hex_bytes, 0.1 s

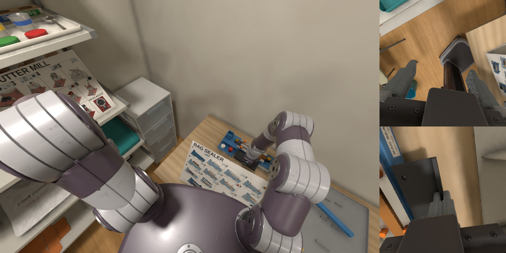R 342 821 337, -1 100 0, -63 0 -78, 5. L -349 515 242, -1 100 0, 96 0 27, 94. Base. Camera 905, 0 80 60, 100 0 0

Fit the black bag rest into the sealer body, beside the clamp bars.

7FE80583C800800800FFF800800800800800800000800800800
